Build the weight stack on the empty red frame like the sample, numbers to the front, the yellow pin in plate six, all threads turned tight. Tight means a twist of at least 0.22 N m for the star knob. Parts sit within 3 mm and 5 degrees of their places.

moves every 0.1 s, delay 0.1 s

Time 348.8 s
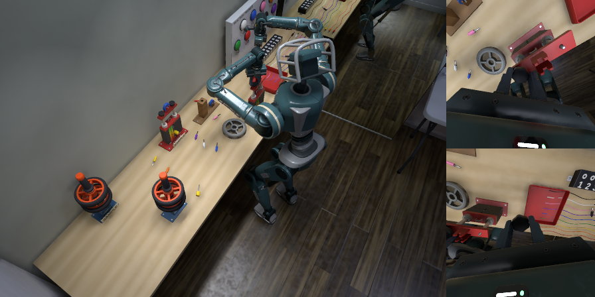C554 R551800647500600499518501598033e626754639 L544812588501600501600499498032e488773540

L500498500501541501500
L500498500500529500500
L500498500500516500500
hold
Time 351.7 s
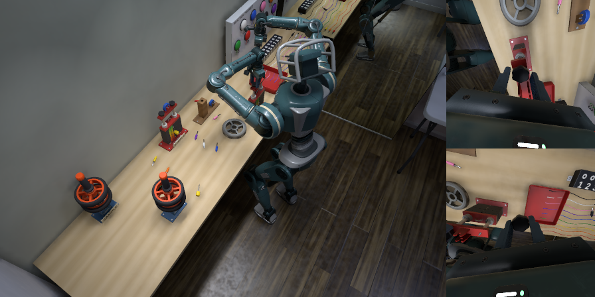C554 R551800646499600499518501598033e626754639 L544812588501600502438499578041e490759536

L500500500500448499500e504486495
L500500500501448499500
L500500500500448500500
L500500500500447499500e507485495
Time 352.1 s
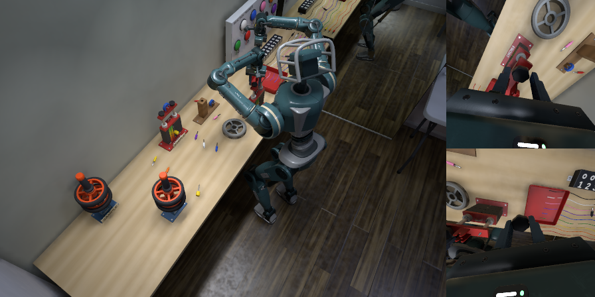C554 R551800646499600499518501598033e626754639 L544812588501600502400501510041e492753534

L500500500500447499500
L500500499500448499500
L501500500500448499500e509484495
L500500500500447500500
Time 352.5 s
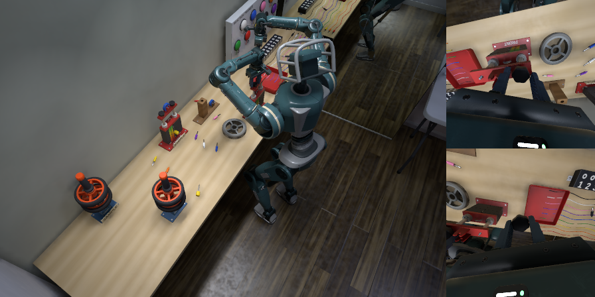C554 R551800646499600499518501598033e626754639 L544812588501600502431502428041e496745531

L500499500500447500500
L500500500500447499500e511484495
L500500500500450499500
L500500500500459500500
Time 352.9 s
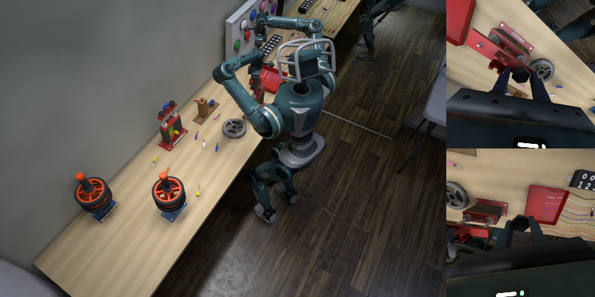C554 R551800646499600499518501598033e626754639 L544812588501600502503502400041e501738529

L500500500500471500500
L500500500500484499500
Le503496498
L500500500500499500500
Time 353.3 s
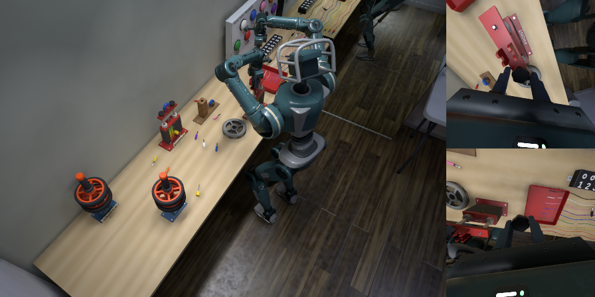C554 R551800646499600499518501598033e626754639 L544812588501600502530501405041e502736529

L500500500500500501486
L500500500
hold
hold
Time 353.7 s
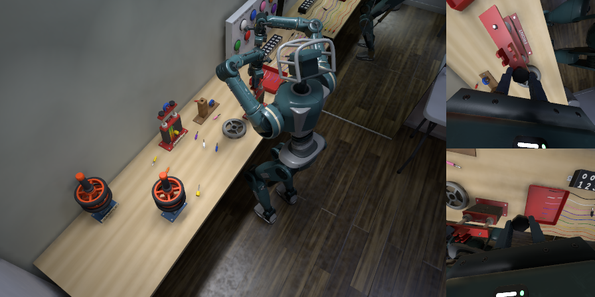C554 R551800646499600499518501598033e626754639 L544812588500600502531501405033e503735528

L500500500500502500500
L500500500500512500493
L500500500500523500504
L500500500500537500500
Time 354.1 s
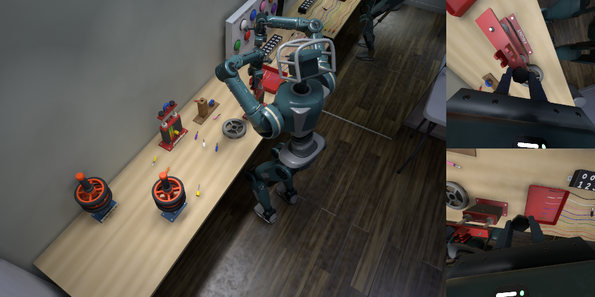C554 R551800646499600499518501598033e626754639 L544812588500600502518501402033e503736529

L500500500500547500500e488515504
L500500500500552500500
L500499500500553500500
L500499501500552500500e491515505
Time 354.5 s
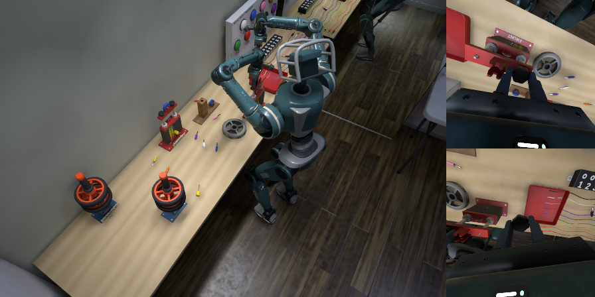C554 R551800646499600499518501598033e626754639 L544812588501600501441502419033e496745531

L500499501500552501500
L500499501501553501500
L500499501500552500500e493514505
L500499501500552500500
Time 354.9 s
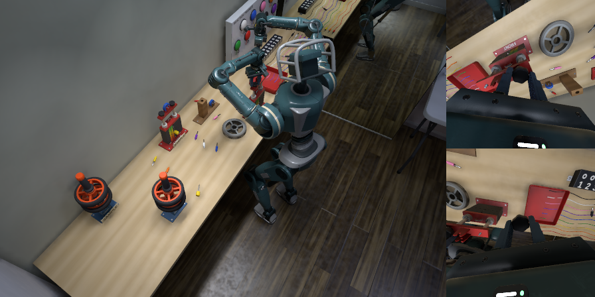C554 R551800646499600499518501598033e626754639 L544812588501600501401501485033e492751533

L501499501501553501500
L501499501501552501500e496512504
L501499501500552500500
L501499501500553500500e497511504
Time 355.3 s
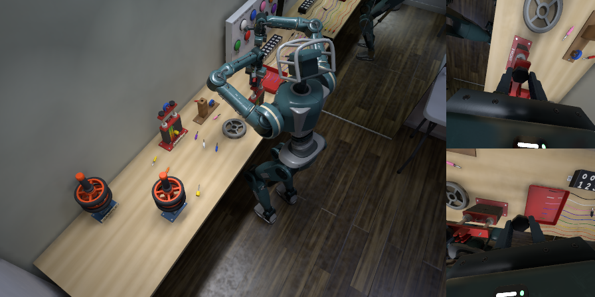C554 R551800646500600499518501598033e626754639 L544812588501600501421500561033e490758535

L501499501501553500500
L501499501501552501500
L501499501500552501500e499510504
L501499501500553500500
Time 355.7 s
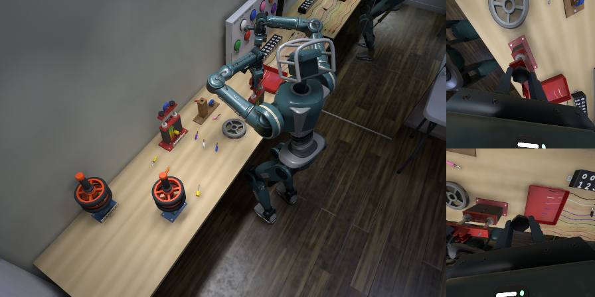C554 R551800646499600499518501598033e626754639 L544812588500600501479499598033e489762537

L501499501500554500500
L501499500500553500500e498510503
L501499500501552501500
L501499500501553501500
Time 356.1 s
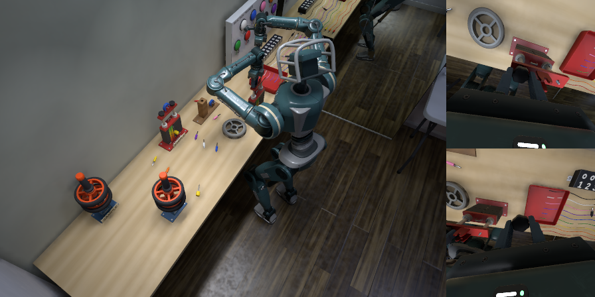C554 R551800646499600499518501598033e626754639 L544812588500600501564499577033e488768538

L501499500500553500500e500508503
L501499500499552500500
L501499500500553501500
L501499500500553501500e500507503
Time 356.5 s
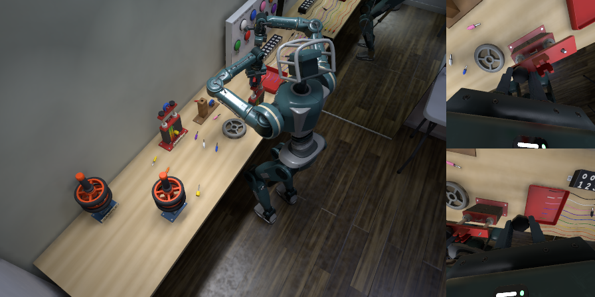C554 R551800646500600499518501598033e626754639 L544812588501600501600499508033e488772540

L500499500500551501500
L500499500500541501500
L500499500500530501500
L500499500500516500500
